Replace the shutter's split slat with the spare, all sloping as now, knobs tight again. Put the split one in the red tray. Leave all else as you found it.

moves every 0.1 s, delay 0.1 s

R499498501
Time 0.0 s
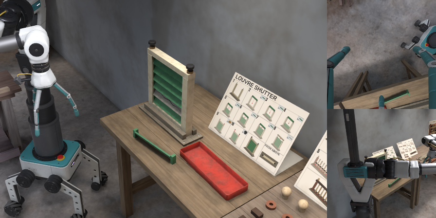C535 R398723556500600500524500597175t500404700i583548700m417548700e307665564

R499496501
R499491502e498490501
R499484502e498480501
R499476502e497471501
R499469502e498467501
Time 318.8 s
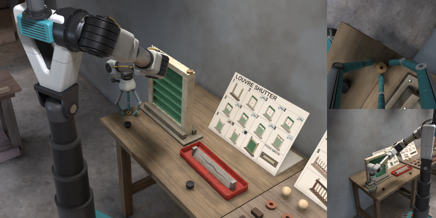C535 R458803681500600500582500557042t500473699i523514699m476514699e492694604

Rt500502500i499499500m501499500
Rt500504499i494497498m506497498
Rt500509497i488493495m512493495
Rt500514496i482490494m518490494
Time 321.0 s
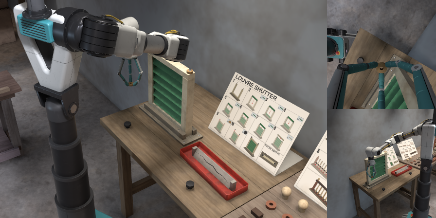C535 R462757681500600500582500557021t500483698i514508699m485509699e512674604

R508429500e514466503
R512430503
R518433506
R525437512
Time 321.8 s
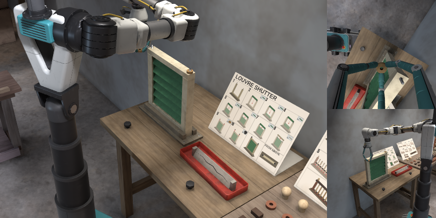C535 R476715686500600500582500557021t500483698i514508699m485509699e519653606

R531482519e498483505
R519498512e498494503
R509508506e499502500
R502510502i483494494e500505498
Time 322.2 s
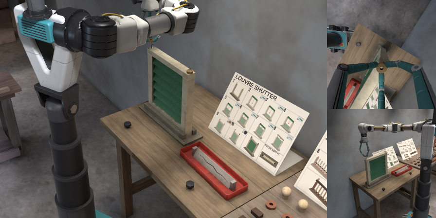C535 R488708693500600499582501557021t500483698i514508699m485509699e518647607

hold
hold
hold
hold
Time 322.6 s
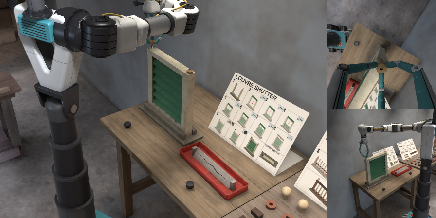C535 R489710694500600500582500557021t500484698i514509699m484509699e518648607

R497501499t500510497i484492494m518490493
R497503498
R497505498
R498506499
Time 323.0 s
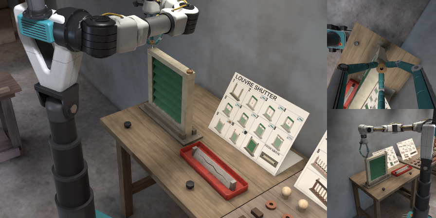C535 R488711694500600500582500557021t500483698i514509699m484509699e518648607

R498506499
R498505500
hold
hold
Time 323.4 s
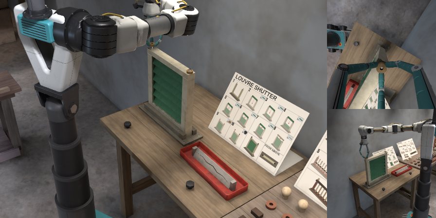C535 R488713694500600500582500557021t500483698i514509699m484509699e518649607

hold
R499502499
R499505499m519491493
R499507499
R498507500t500508498i488494496m514493495
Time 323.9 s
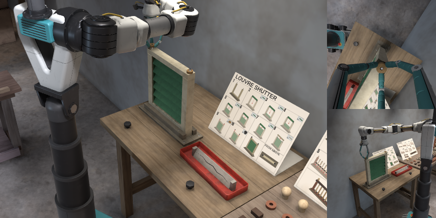C535 R488715694500600500582500557021t500483698i514509699m484509699e518650607

R498505500t500503500i496498499m505497499
Rt500499500i500501500m499500500
Rt500499500i501501500m498500500
Rt500498500i501501500m498501500
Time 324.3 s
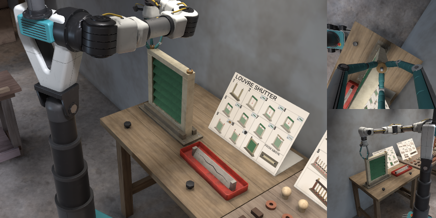C535 R488716694500600500582500557024t500482699i516510699m483510699e518651607

Rt500498500i501501500m498501500
Rt500494500i505503500m495503500
Rt500493500i507503500m492505500
Rt500494500i506503500m491505500
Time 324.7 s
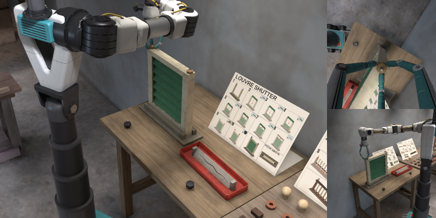C535 R488716694500600500582500557032t500477699i519512699m481511699e518651607

Rm493504501
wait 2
R499496499
R499492499m499501501
R499484499
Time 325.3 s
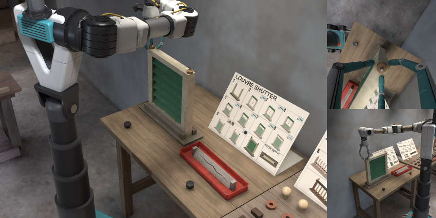C535 R488716694500600500582500557043t500473699i523514699m474515699e518651607

R497476498500499500500t500495500i504502500m499500500
R491471492500491500500i505502500
R482473485500481500500i504502500
R471492474500468500500
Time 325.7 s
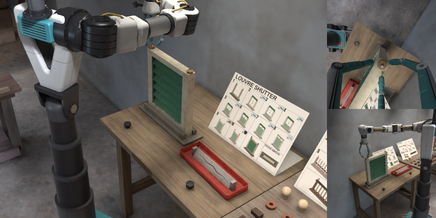C535 R488710693500600500581500558049t500469699i526515699m472516700e519648607

R464514467500458500500e510509488
R461535462500452500500e510517486
R463546463500449500500
R468553465499447500500
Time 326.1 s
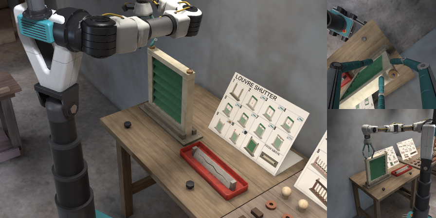C535 R478712684500600501550499587051t500468699i528516699m472516700e522650604

R473558468499447500500
R479562472499447500500
R483565475500448500500
R486567477500449500500e500525489
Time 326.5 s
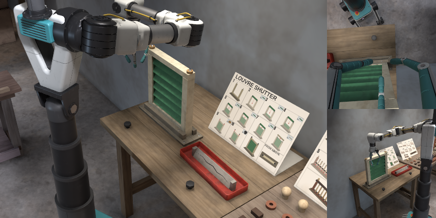C535 R469731673501600500492500600051t500468699i528516699m472516700e523659599

R487567478500449500500
R487567478500449500500
R487567478500449501500
R487567478500449500500
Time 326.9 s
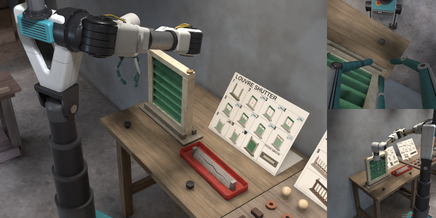C535 R465753666501600500438500579051t500468699i528516699m472516700e522667596

R488567478500449500500
R488566478500450500500e491519499
R489562480500452500500
R491551483500461500500
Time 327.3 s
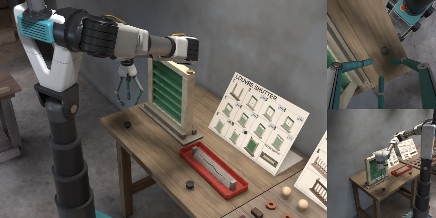C535 R461776659500600500405500532051t500468699i528516699m472516700e520675595

R492537488501471500500
R495521493501483500500
hold
hold
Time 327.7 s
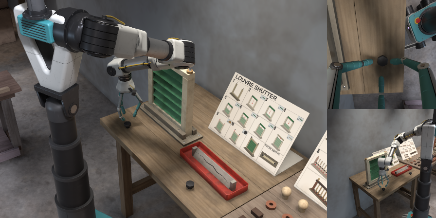C535 R458790654500600500400500494051t500468699i528516699m472516700e517679595

hold
hold
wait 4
R500507498499500500500
R500515496
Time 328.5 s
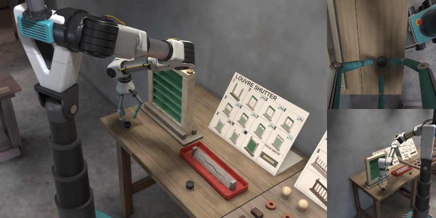C535 R458791654500600500400500492051t500468699i528516699m472516700e517679595

R499522496
R499522497
R499519499
R499515499
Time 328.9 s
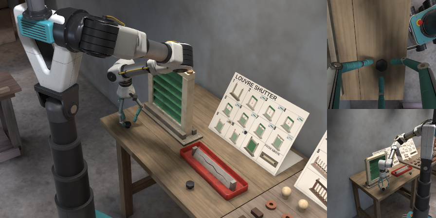C535 R459797653500600499400500492051t500468699i528516699m472516700e515682595

hold
R499504499
hold
R499500500t500502500i498499500m503499499
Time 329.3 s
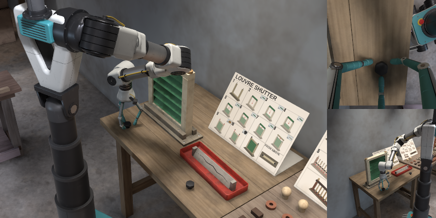C535 R458801653500600499400500492051t500468699i528516699m472516700e514684595

Rt500507500i493496500m508496499
Rt500511500i490494500m511494500
Rt500511500i490494500m510494500
Rt500501500i498499500m501499500
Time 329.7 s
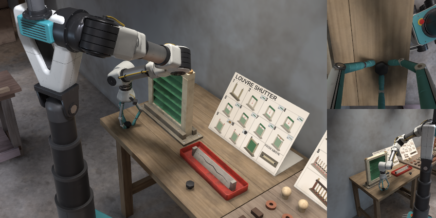C535 R459801653500600500400500492033t500477699i520512699m480511699e513685595

Rt500506498i491495497m508495497
Rt500513495i482490493m518490493
Rt500519494i477487491m524487491
Ri478487491
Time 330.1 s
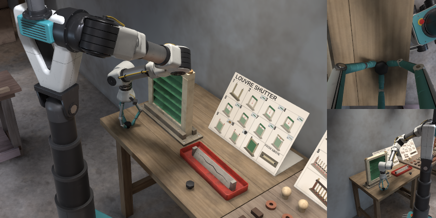C535 R459801653500600500400500492029t500479698i518511699m482510699e513685595

Rt500516495
Ri478486491m522487491
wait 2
R499493500
R499485500
R502470499500499500500
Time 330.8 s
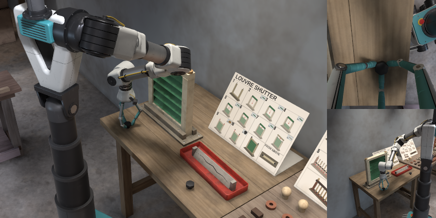C535 R458801653500600500400500492028t500480698i518511699m482510699e514685595

R506456496500496500500e520473497
R514445492500488500500e529461493
R523439488500480500500
R530438484499473500500
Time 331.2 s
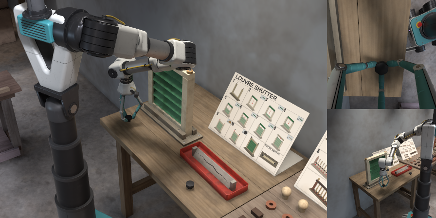C535 R461789652500600500401500487028t500480698i518511699m482510699e519677594

R534438482499471500500
R535438481499470500500
R535438481499470500500
R535438481499470500500
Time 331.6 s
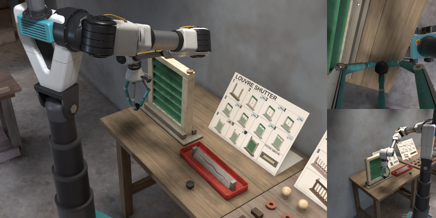C535 R472769647500600500409500457028t500480698i518511699m482510699e531661587

R535438482499470500500e526448465
R535438482499470500500
R535438482499470500500
R535438482499470500500
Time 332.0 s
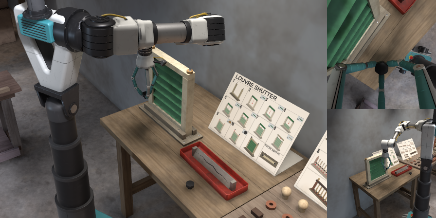C535 R484748641500600500429500429028t500480698i518511699m482510699e540644576

R536438482499470500500
R539440485499470500500
R543443488499469500500
R548446492499469500500
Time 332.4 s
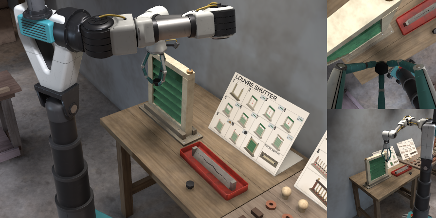C535 R496728635500600500457500410028t500480698i518511699m482510699e545632561

R552450496499469500500e504479463
R556454500500470500500e502484469
R557459503500470500500e501487475
R551470504500474500500e500491484
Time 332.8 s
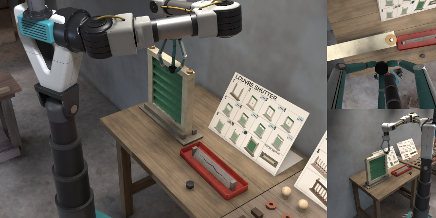C535 R513712633500600500491500400028t500480698i518511699m482510699e547624549

R542482504500478499500e500496491
R526498502500486499500
R513509501
R503510500
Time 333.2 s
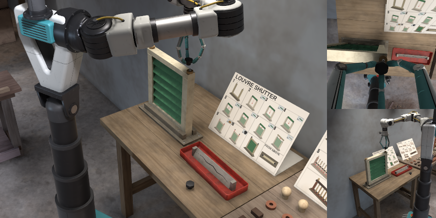C535 R529705634499600500517500401028t500480698i518511699m482510699e547622545

R499506500
R498501500
hold
hold
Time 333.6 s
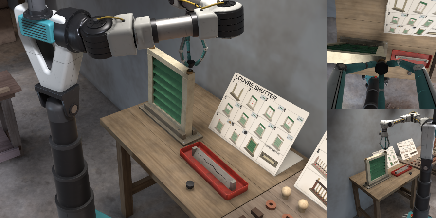C535 R530708634500600500519500402028t500480698i518511699m482510699e547624545

R498502499
R497504499
R497506498
R497506499
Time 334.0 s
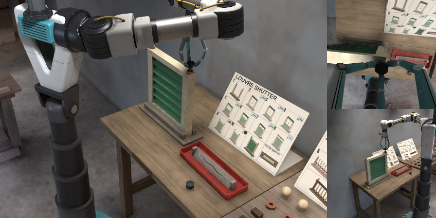C535 R530709634500600500519500402028t500480698i518511699m482510699e547624545

R498505499
R498503499
R498501500
hold
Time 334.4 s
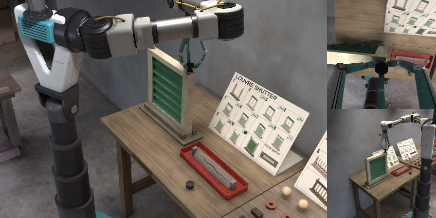C535 R530711634500600500519500402028t500480698i518511699m482510699e547625545

hold
R498500500500523500500
R498500500500546500500
R499500500500564500500e500499498
R499500500500570500500
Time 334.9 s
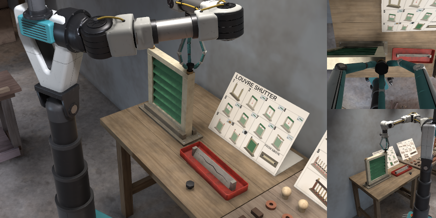C535 R530711634500600500499500400028t500480698i518510699m483511699e547625545

R498499500500572500500
R498500500500573499500e500499498
R498500500500572499500
R498499500500572499500
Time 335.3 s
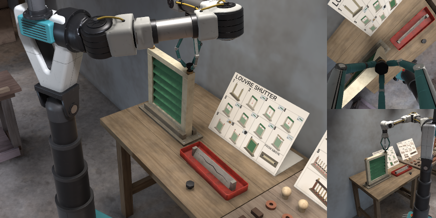C535 R530711634500600500428500431028t500479698i519510699m483511699e547625545

R498499499500572500500e500499498
R499499499500573500500
R498499499500573500500
R498499499500573500500e500499498
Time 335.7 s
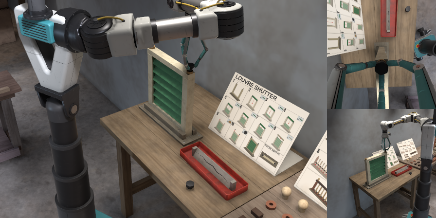C535 R530711634500600500400500506028t500479698i518510699m483510698e547624545

R498499499500572500500
R498499499500572499500i477488491
R498499500500572499500e500499499
R498499500500572499500
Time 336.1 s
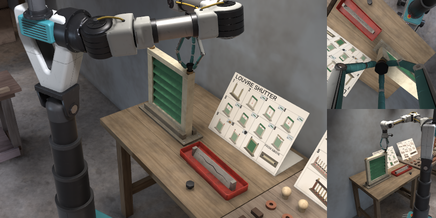C535 R530711634500600500437500577028t500479698i518510699m483510698e547624545

R498499500500573500500
R498499500500573500500e500499498
R498499500500573500500
R498499500500572499500
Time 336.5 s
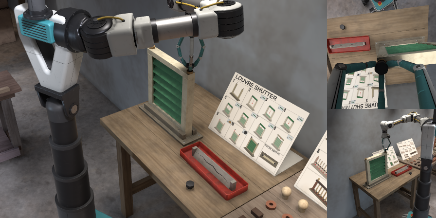C535 R530711634500600500514500599028t500479698i518510698m482510698e547623546

R498499500500572499500e500498498
R498499500500572499500
R498499500500572499500
R498499500500573499500e500499499
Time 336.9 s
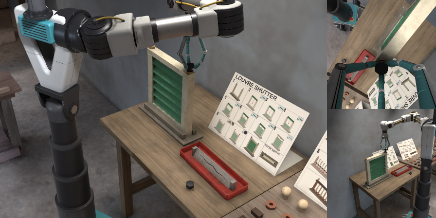C535 R530711634500600499582500557028t500479698i518510698m482510699e547622546

R498499500501573500500
R498499500501573500500
R498499500500572500500e500498497
R498499500500568500500t500511497i483490494m517490494
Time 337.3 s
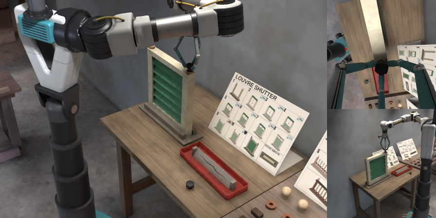C535 R530711634500600500598500479028t500480698i518511698m482510699e547622546

R498498500500549499500t500504499i494497498m506496498
R499497500500524499500t500499500i500501500m499500500
R499497500500488500500t500499500i501501500m499500500
R499497500500458500500t500498500i501501500m498501500e500500499
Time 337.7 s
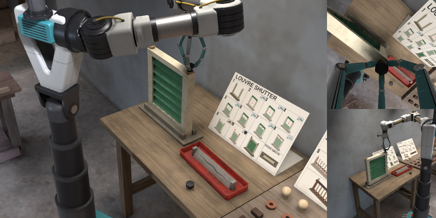C535 R530711634500600500568500427031t500478698i519511699m482511699e546622546

R499498500500438500500t500498500i502501500m499501500
R499498499500430500500t500497500i502501500m498502500
R498499499500428500500
R498499499500427500500i502501500m498501500e500501499
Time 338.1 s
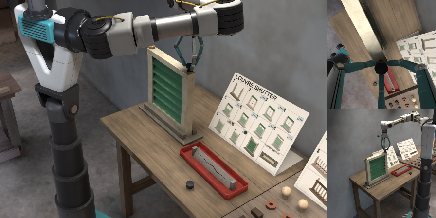C535 R530710634500600500597500474036t500476698i521513699m479512699e546622546

R498499500500427500500t500498500i502501500m498501500
R498498500500427500500t500498501i502501500
R499498500500427500500t500498501
R499499499499427500500i501500501e501503497
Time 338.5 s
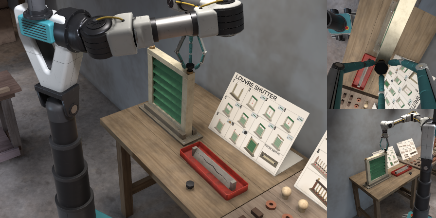C535 R530710634501600500584500554041t500473699i523514699m477514699e547622545

R499499499499427500500m499500500
R498499499499427500500
R498499500500427500500e500502498
R498499500500427501500
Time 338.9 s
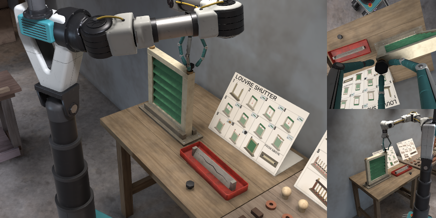C535 R530710634501600500517500599043t500472699i524514700m476514699e547623545

R498498500500427501500
R498498500500427500500e500500499
R498499500500427500500
R498499500500427500500
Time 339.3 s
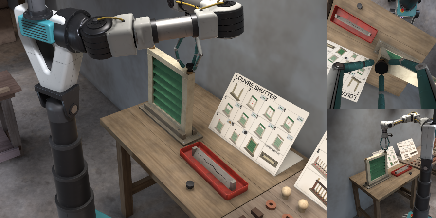C535 R530710634500600500438500579043t500472699i524514700m476514699e547624545

R498499499500427500500
R499499499500427500500e500501498
R499499499500426500500
R498498500500426500500
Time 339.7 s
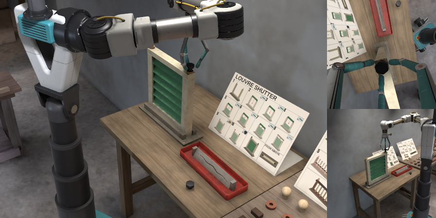C535 R530710634500600500400500508043t500472699i524514700m476514699e547624545

R498498500500427500500
R498499500500427500500e501503497
R499499499500427500500
R499498500500427500500t500502500i497498499m502499500e500499499
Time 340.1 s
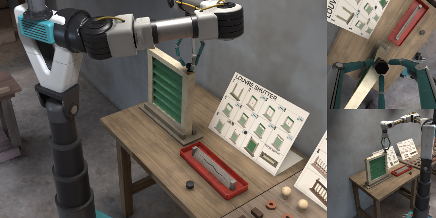C535 R530710634500600500428500431043t500472699i524514700m476514699e547625545

R498498500500427500500t500504500i495497499m504498500
R498499500500431500500t500504500i495497500
R498499499500450500500t500504500i496498500m504498500
R499499499500472500500t500504500i501500500m504498500
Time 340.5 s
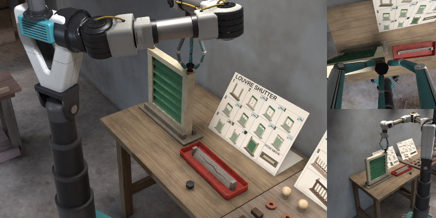C535 R530710634500600500501500400035t500476699i520512699m479512699e547625545

Rt500504500
Rt500505499i492495498m507496498
Rt500509497i485492496m513493496
Rt500509497m514492495
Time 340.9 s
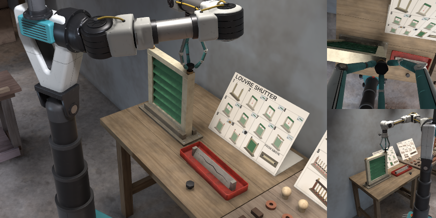C535 R530710634500600500526500403032t500478700i520511699m480511700e547625545

R498499499500513500500t500512496i484491495m517491494
R498499499500535500500e500499498
R498498500500555500500
R498498500500567500500i484492494m516490494e500497497
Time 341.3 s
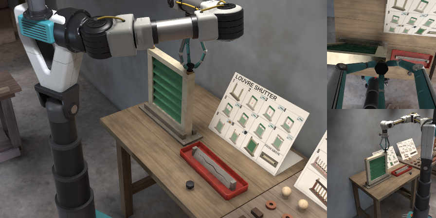C535 R530710634500600500513500401029t500479699i518509699m481511699e547626545

R498498500500571499500
R498498500500573499500
R498498500500573499500e500499498
R498498500500573499500
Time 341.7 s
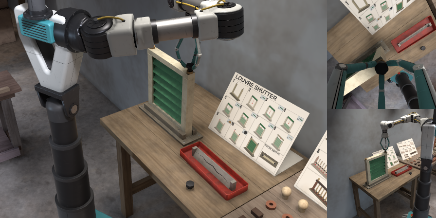C535 R530710634500600500439500420029t500480699i518509699m482511699e547625545

R498498500500573500500i483493494m515489494e500497497
R498498500500573500500
R498498500501574499500
R498498500500574499500t500512496i481492494m516489494e500499498
